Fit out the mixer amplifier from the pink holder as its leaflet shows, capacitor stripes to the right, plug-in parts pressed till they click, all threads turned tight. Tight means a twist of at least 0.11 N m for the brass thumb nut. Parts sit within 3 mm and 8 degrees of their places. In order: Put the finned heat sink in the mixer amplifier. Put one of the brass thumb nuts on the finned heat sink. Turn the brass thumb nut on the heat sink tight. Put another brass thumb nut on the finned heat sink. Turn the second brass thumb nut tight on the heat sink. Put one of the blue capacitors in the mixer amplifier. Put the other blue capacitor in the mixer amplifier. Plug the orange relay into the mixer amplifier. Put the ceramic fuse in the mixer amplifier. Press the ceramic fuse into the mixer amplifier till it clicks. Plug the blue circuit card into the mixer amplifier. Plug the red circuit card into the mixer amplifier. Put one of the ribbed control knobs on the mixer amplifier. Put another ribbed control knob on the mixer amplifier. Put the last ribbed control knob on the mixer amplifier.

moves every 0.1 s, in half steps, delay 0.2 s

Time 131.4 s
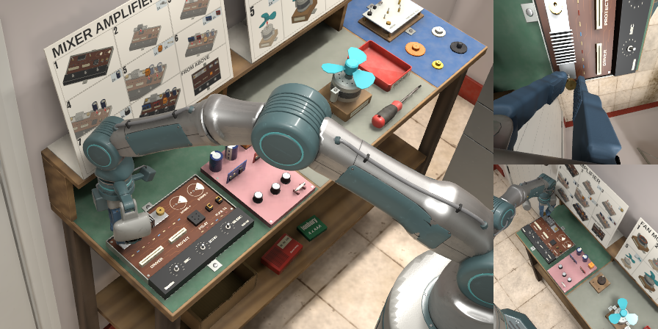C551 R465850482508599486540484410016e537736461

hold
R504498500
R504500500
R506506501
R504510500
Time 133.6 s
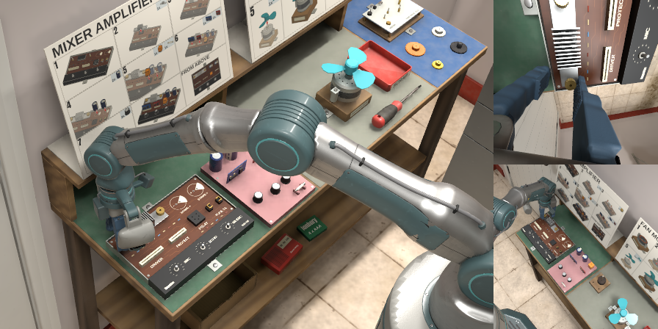C551 R465856482508599487543485411043e536739462

R524496510520500510500
R522496511518500509500
R512496512511500505500
R499498511
R484498501502500501500
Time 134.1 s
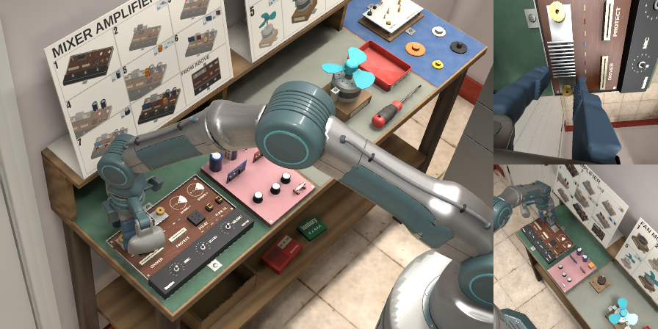C551 R469856483502600498544497410043e538731459

R469498491
R460498487
R461498485
R479496488
R499496493
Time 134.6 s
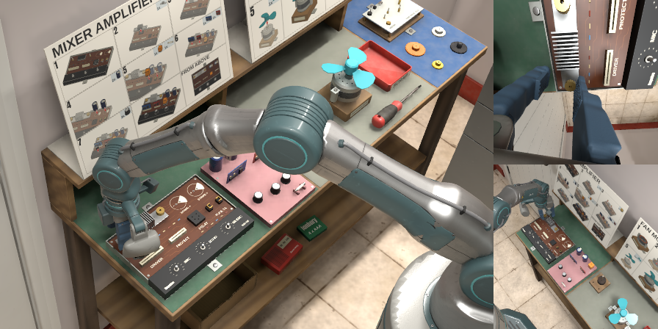C551 R464856482502600500544499410043e536734458

R532496507
R555496520499500502500
R548496526
R516498521
R483498503
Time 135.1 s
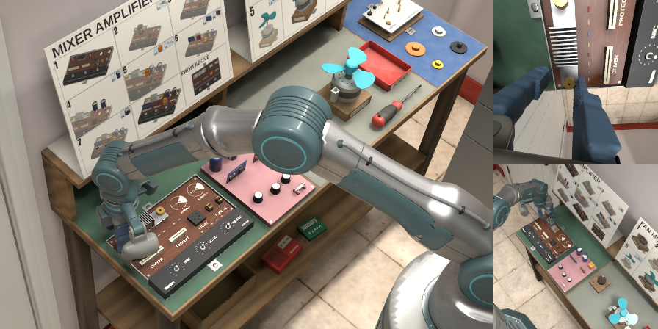C551 R467856482501600500544500410043e537731458

R468498489
R457498483
R461496485
R478496487
R500496491
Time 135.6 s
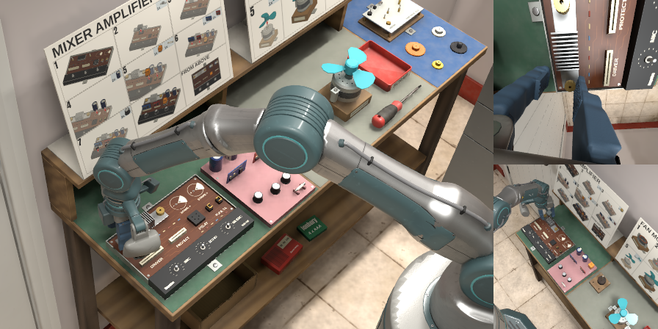C551 R465856482502600500544499410043e536733458

R532496507
R555496520
R545496527
R514498520
R484498501
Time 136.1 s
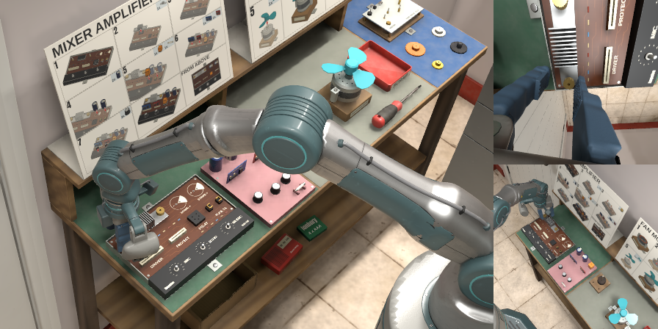C551 R467856482501600500544500410043e538731458

R468498489
R459498484
R461498485
R479498488
R501496494
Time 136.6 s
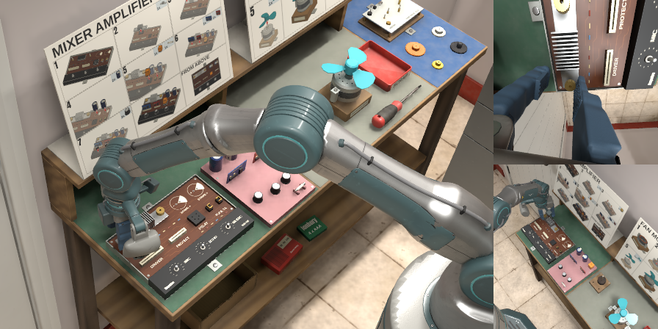C551 R464856482501600500544499410043e536733458

R532496507
R555496520
R543496526
R514498520
R484498501
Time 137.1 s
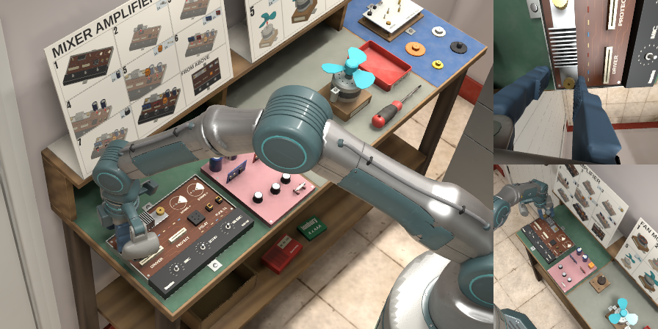C551 R467856482501600500544500410043e538731458

R470498489
R459498484
R461498485
R478498487
R499496493
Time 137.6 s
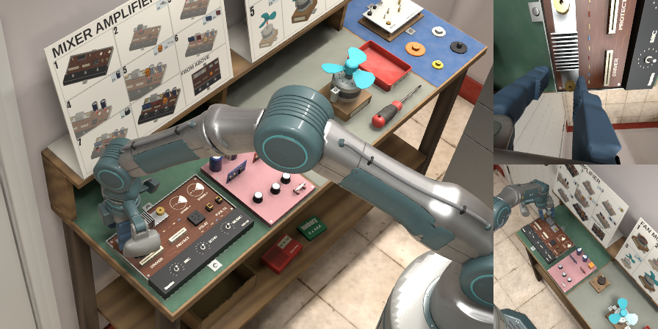C551 R464856482502600500544499410043e536735457

R530496506
R553496519
R545498527
R514498520
R484498501
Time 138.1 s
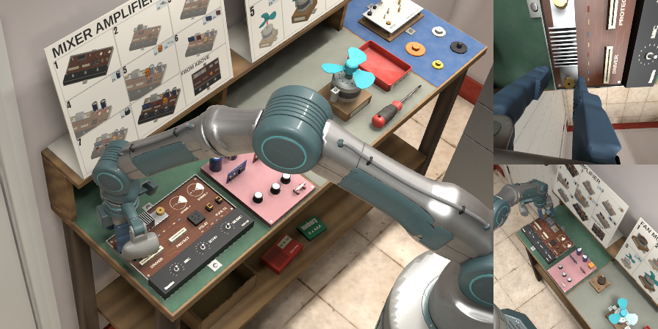C551 R467856482501600500544500410043e538731458

R468498489
R456498485
R461498485
R478498487
R500498491
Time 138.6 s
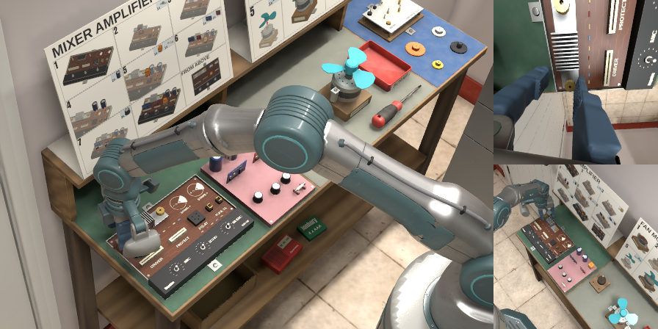C551 R465856482502600500544499410043e536733458

R530496506
R555496520
R547498527
R515498519
R484498501
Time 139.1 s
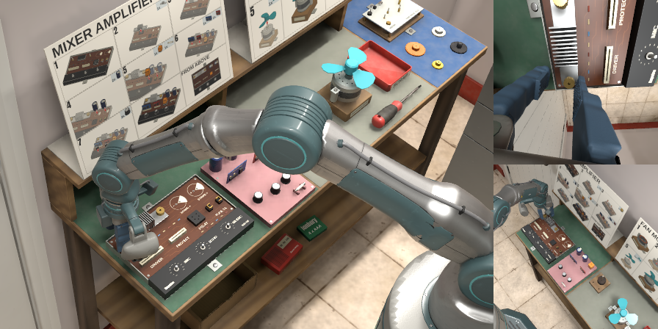C551 R467856482501600500544500410043e537731458

R468498489
R456498485
R459498484
R478498487
R499498493
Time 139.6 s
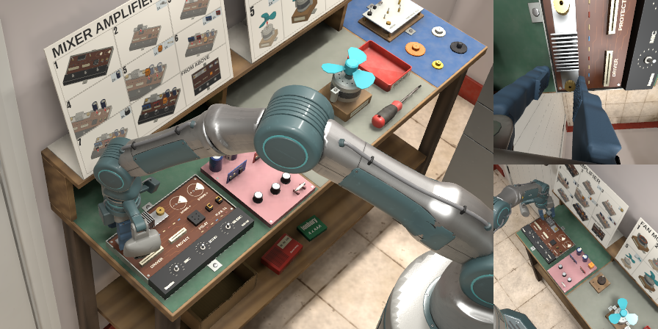C551 R465856482502600500544499410043e536733458

R530498506
R556498518
R550498520
hold
hold
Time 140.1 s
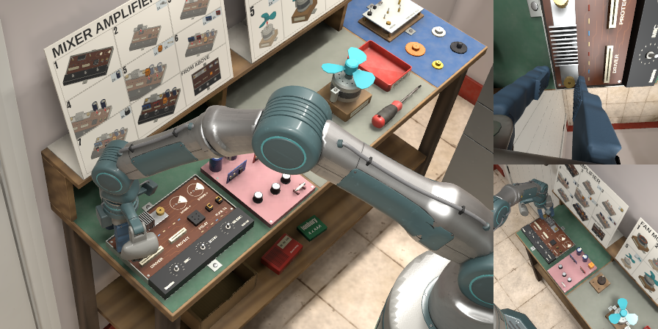C551 R466856482501600500544500410043e537731458

hold
R498498504
R494498508
R483498503
R470498492
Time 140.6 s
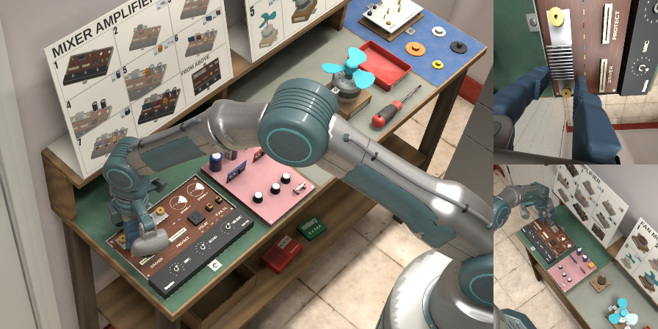C551 R469856484501600500544500410043e538730459

R458498486
R459498484
R478498487
R502498492
R532498507
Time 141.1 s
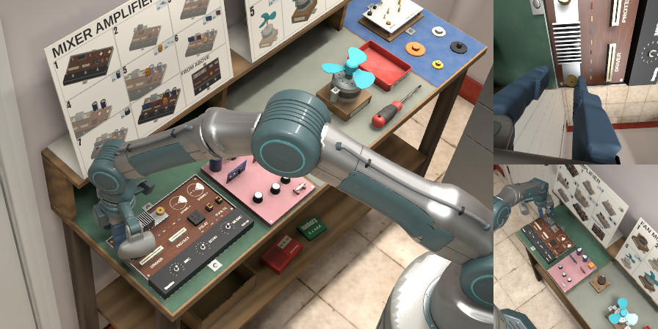C551 R462856481502600500544499410043e535735457

R555498520
R547498527
R518498522
R486498502
R470498489
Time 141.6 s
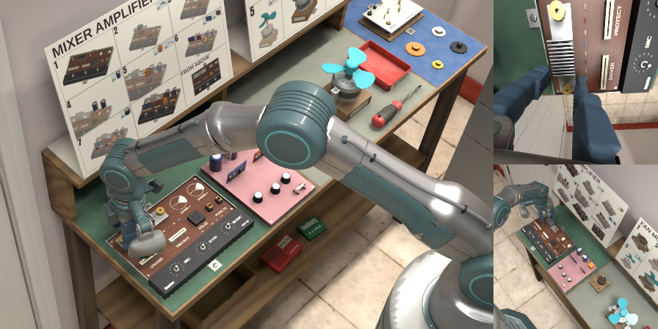C551 R469856484501600500544500410043e538730459

R457498483
R459498484
R476498486
R495498491
R527498504
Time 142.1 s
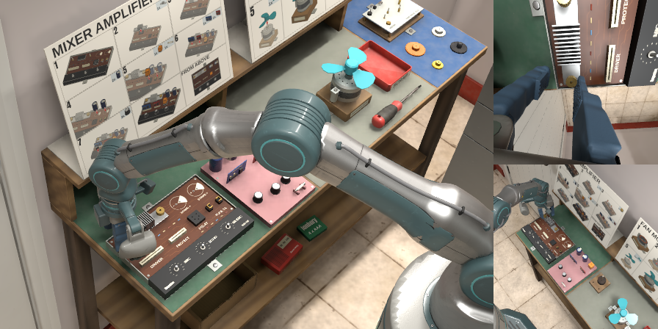C551 R463856482502600500544499410043e536735457

R551498518
R542498528
R514498529
R489498522
R481498520
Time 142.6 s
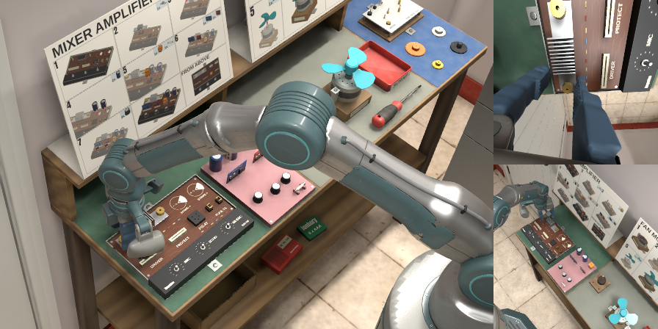C551 R468856484500600500544500410043e538730459

R474498516
R467498512
R460498509
R455498509
R455498509
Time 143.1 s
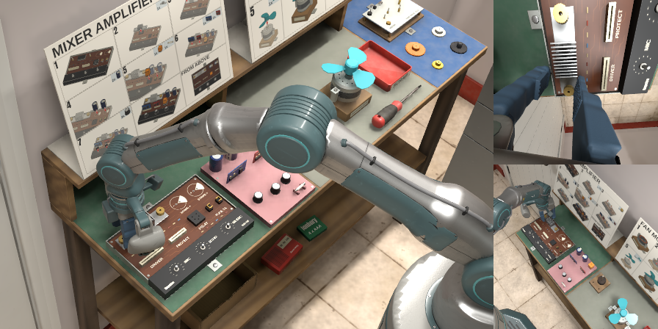C551 R468856484503600498545497411043e537734459

R455498509
R462498512
hold
hold
hold
